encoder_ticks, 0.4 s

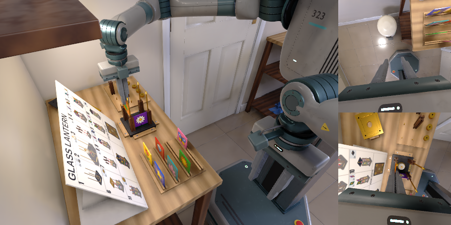R joints 77 56 -80 101 82 -91 131, 598 -364 152, 0 -1 -100, -100 -7 0, 2. L joints 88 38 -94 138 85 -88 104, 407 140 178, 0 0 -100, 6 -100 0, 46. Torso joints 755. Base. Camera 719 265 630, -33 -67 -66, -90 45 -1
2921,2682,1138,3203,2976,1014,3537,2,3049,2479,979,3614,3015,1048,3226,46,755,0,0,2048

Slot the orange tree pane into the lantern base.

2871,2679,1132,3180,2951,1068,3519,0,3049,2480,979,3614,3015,1048,3226,46,755,0,0,2048
